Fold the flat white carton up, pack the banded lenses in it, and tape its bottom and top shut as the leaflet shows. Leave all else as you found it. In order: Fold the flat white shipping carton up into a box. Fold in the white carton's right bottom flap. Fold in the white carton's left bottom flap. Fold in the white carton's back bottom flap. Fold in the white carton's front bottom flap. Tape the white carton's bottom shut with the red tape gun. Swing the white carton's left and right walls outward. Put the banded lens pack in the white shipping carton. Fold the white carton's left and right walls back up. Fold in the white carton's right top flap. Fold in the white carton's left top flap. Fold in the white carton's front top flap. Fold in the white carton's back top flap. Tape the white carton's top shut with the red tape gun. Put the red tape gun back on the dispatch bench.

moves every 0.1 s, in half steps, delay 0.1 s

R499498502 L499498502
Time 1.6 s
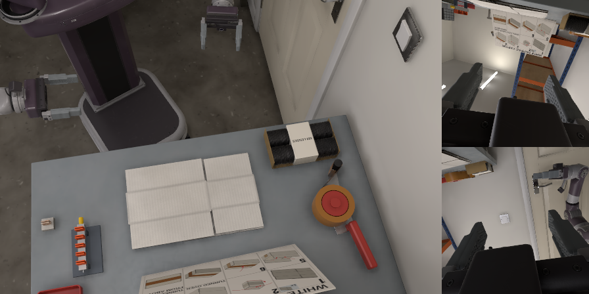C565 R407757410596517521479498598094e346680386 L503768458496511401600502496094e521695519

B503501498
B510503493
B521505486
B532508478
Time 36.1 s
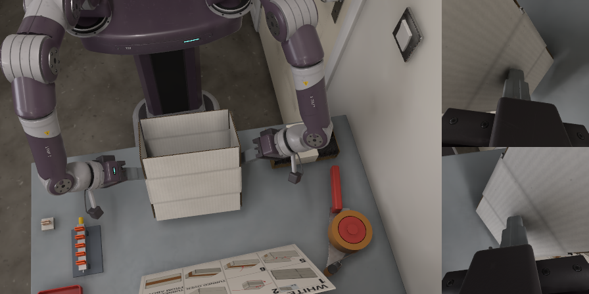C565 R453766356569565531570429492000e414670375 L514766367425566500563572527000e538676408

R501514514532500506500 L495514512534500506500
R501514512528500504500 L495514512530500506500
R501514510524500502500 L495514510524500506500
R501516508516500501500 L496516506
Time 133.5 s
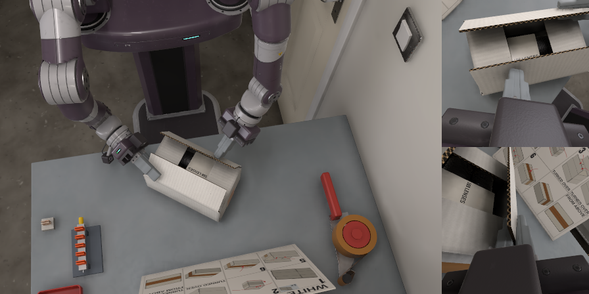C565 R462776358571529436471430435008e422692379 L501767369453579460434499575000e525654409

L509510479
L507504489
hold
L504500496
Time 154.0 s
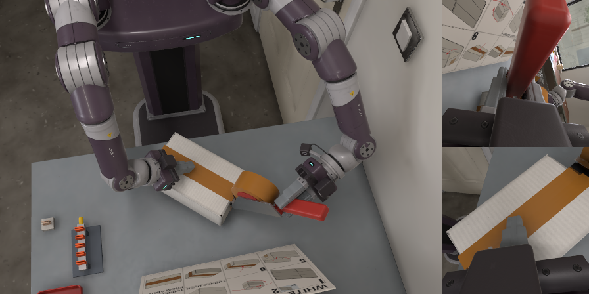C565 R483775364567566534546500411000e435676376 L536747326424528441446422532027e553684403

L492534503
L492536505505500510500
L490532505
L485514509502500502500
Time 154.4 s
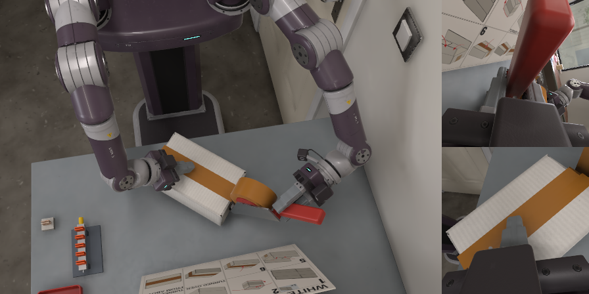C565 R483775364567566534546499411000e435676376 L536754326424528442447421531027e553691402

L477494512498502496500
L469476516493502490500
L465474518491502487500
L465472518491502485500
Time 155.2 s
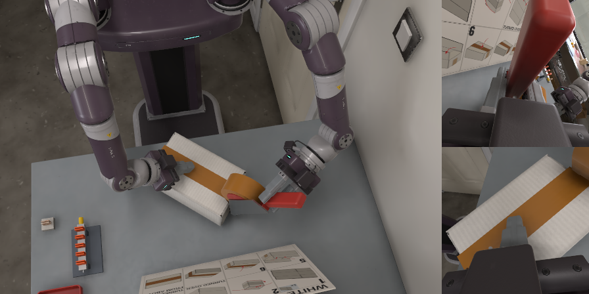C565 R483775364567566534546499411000e435676376 L528750331431536437431440540027e547674404

L519484487498502498500
L529464482498502496500
L523440486495500492500
L512422493496498494500
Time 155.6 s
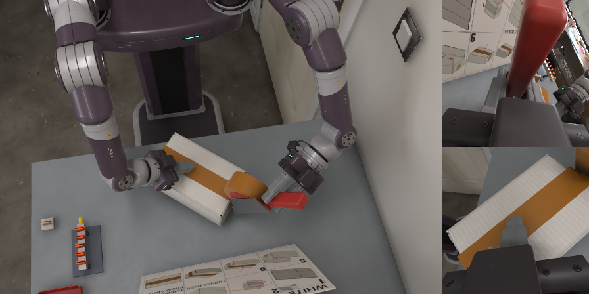C565 R482775364567566534546499411000e435676376 L531746329432538437429444543026e548672405

L502418498496500494500
L500430500498500496500
L500450498498500496500
L500474498
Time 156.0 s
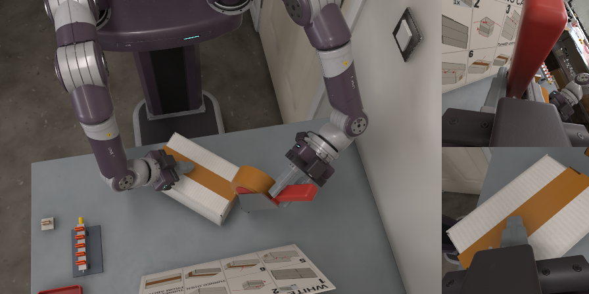C565 R482775364567566534546499411000e435676376 L533731328434539435426449544026e546660408

L498488500
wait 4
L498498500
L496498500
hold
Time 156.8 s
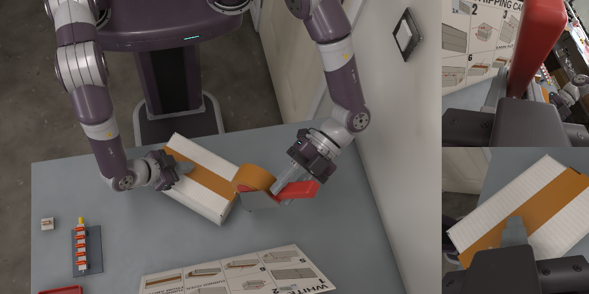C565 R482775364567566534546499411000e435676376 L533728328435539435426450544026e545658409

hold
hold
R494492502500502502500 L502502506501492490500
R484468503500506504500 L507506514503482478500
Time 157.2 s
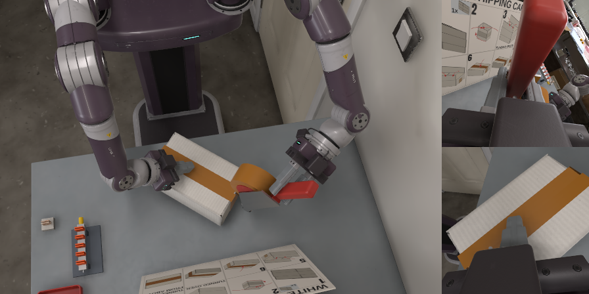C565 R482775364567566534546500411000e435676376 L533728328435540435425450544026e545658409

R455456511498518504500 L510506525502474466500
R422460527498532504500 L512506537503468456500
R400468539500542506500 L513508545507464449500
R394474539500546506500 L515510547513462449500
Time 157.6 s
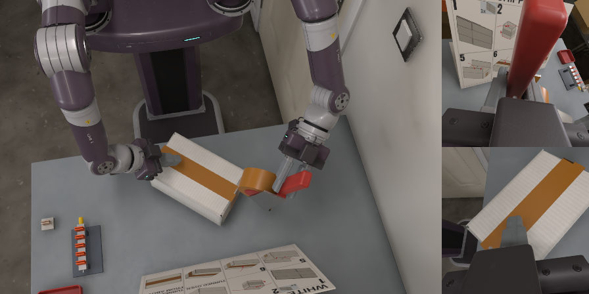C565 R471768367570568522530500405000e429666379 L536731332464555424407475526026e538647415

R394480537500548506500 L517516551523466452500
R394482537503546508500 L520520557535470456500
R394482539503546508500 L518520563546474461500
R394480539501546508500 L514518567552478468500
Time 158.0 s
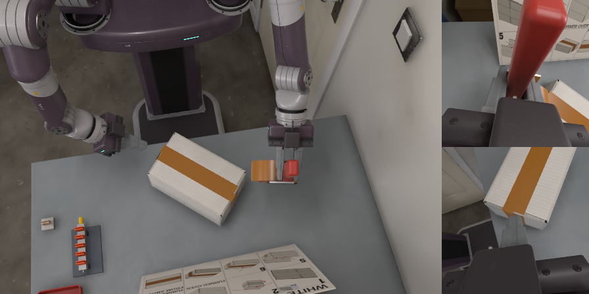C565 R449764375570571499497502400000e412655386 L540735344505575434400508502026e525639424

R390480539500546506500 L515518571556482474500e475482484
R390480539500546506500 L517520575561488480500
R394482539503546508500 L511522581564492492500
R400484537503542508500 L512522587564496500500
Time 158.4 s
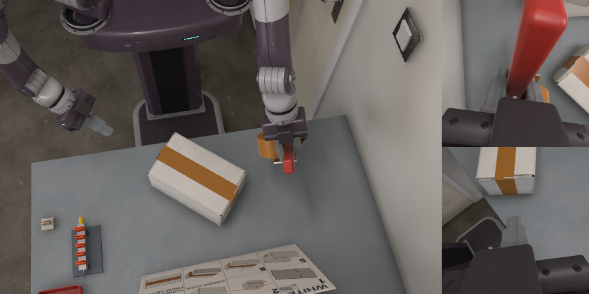C565 R427759383563574476464501407000e393648398 L543739359524593472403525499026e519635423

R420486529500534506500 L510522596565500508500
R441490522500526504500 L511522604563502516500
R469494510 L509524610556502522500
R488498505 L512526615548502523500
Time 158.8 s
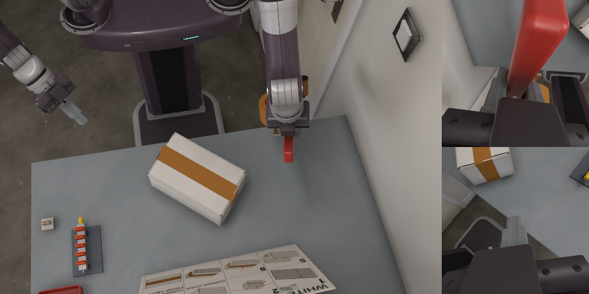C565 R411757389553576463444500417000e381644410 L545744379517597515402516509026e522637417

L512526613537502520500
L513524603525502514500
Re491498485 L509516582515502509500
L506510558510500503500
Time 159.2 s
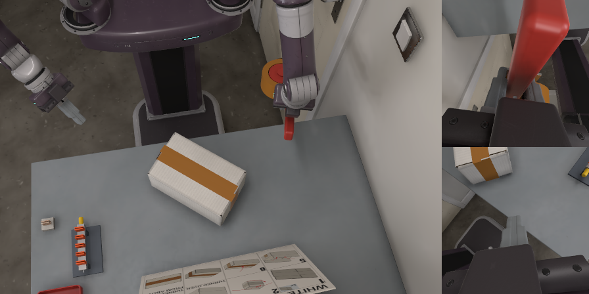C565 R411757389553576464443500418000e380643411 L547750401505593536401501513026e529639417

L504504532506500502500
hold
hold
R500498502
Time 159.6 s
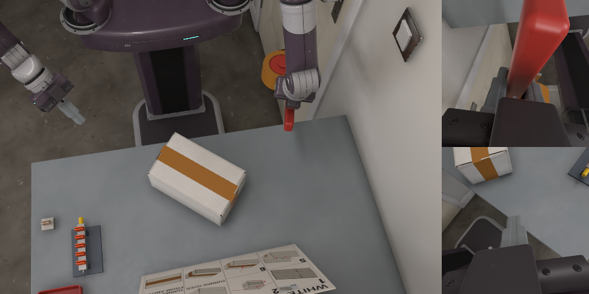C565 R411757389553577464443500418000e380643410 L548751406504592538401499513026e530639419

Re496498494 L500496502504500500500e500502500
hold
B503500500
B510502500
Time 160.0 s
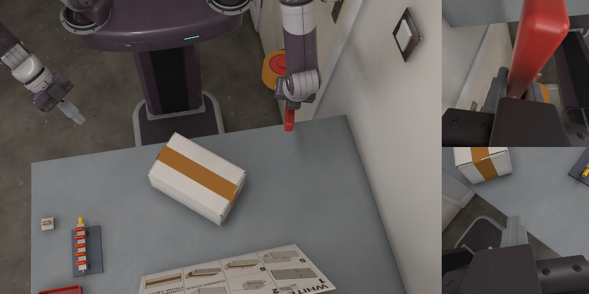C565 R411757389553577464444500417000e379643410 L548751406504592539401499513026e530640419

L500498500 B522504500
B533505500
B544506500
B552508500
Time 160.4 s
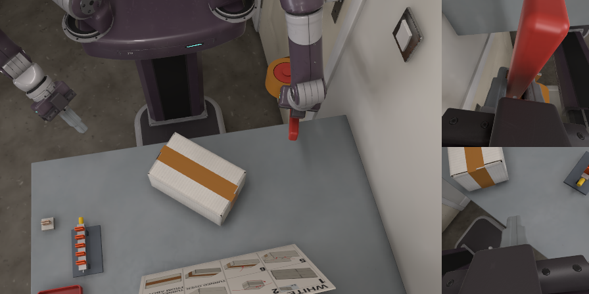C565 R414757380553576463443500418000e382643402 L551751397505592538401499513026e533640411

B559509500
L500498500502500500500 B563510500
B565510500
B564510500
